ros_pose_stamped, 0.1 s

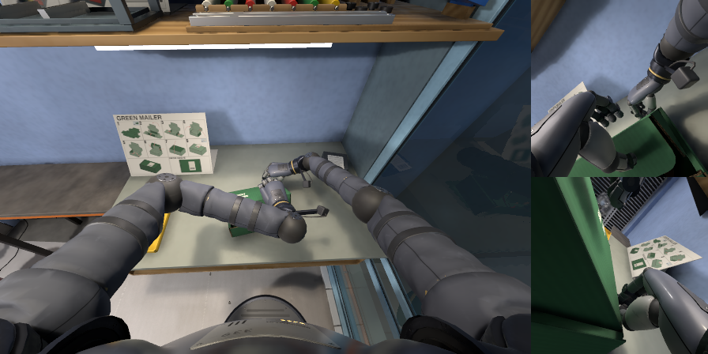R 620 -14 64, 4 37 -93, 2 93 38, 0, tips 14 42 124, 21 51 126, 5 50 125, -13 51 122, -27 53 109. L 487 -32 173, 44 11 -89, -86 -22 -45, 60, tips 14 -7 124, 21 -81 126, 4 -82 125, -12 -79 122, -27 -81 109. Base. Head 0 50. Camera 126 0 705, 64 0 -77, 0 -100 0
right_pose: {position: {x: 0.6202, y: -0.0139, z: 0.0644}, orientation: {x: 0.012, y: 0.981, z: 0.191, w: 0.019}}
right_gripper: {position: 0.0000}
right_thumb: {thumb_x: 0.0139, thumb_y: 0.0420, thumb_z: 0.1241}
right_index: {index_x: 0.0213, index_y: 0.0515, index_z: 0.1256}
right_middle: {middle_x: 0.0046, middle_y: 0.0503, middle_z: 0.1249}
right_ring: {ring_x: -0.0126, ring_y: 0.0506, ring_z: 0.1220}
right_little: {little_x: -0.0275, little_y: 0.0530, little_z: 0.1090}
left_pose: {position: {x: 0.4869, y: -0.0320, z: 0.1729}, orientation: {x: -0.769, y: 0.595, z: -0.143, w: 0.185}}
left_gripper: {position: 0.0597}
left_thumb: {thumb_x: 0.0141, thumb_y: -0.0067, thumb_z: 0.1242}
left_index: {index_x: 0.0212, index_y: -0.0810, index_z: 0.1256}
left_middle: {middle_x: 0.0039, middle_y: -0.0818, middle_z: 0.1253}
left_ring: {ring_x: -0.0124, ring_y: -0.0793, ring_z: 0.1215}
left_little: {little_x: -0.0273, little_y: -0.0809, little_z: 0.1090}
base: {forward: 0.0000, left: 0.0000, turn_left: 0.000}
head: {pan: -0.001, tilt: 0.874}

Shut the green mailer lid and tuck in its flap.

right_pose: {position: {x: 0.6204, y: -0.0133, z: 0.0637}, orientation: {x: 0.014, y: 0.981, z: 0.192, w: 0.020}}
right_gripper: {position: 0.0003}
right_thumb: {thumb_x: 0.0153, thumb_y: 0.0445, thumb_z: 0.1231}
right_index: {index_x: 0.0209, index_y: 0.0491, index_z: 0.1248}
right_middle: {middle_x: 0.0046, middle_y: 0.0494, middle_z: 0.1245}
right_ring: {ring_x: -0.0126, ring_y: 0.0505, ring_z: 0.1220}
right_little: {little_x: -0.0275, little_y: 0.0525, little_z: 0.1089}
left_pose: {position: {x: 0.4922, y: -0.0308, z: 0.1694}, orientation: {x: -0.761, y: 0.589, z: -0.168, w: 0.215}}
left_gripper: {position: 0.0430}
left_thumb: {thumb_x: 0.0149, thumb_y: -0.0142, thumb_z: 0.1243}
left_index: {index_x: 0.0212, index_y: -0.0808, index_z: 0.1256}
left_middle: {middle_x: 0.0039, middle_y: -0.0816, middle_z: 0.1253}
left_ring: {ring_x: -0.0124, ring_y: -0.0791, ring_z: 0.1215}
left_little: {little_x: -0.0274, little_y: -0.0808, little_z: 0.1090}
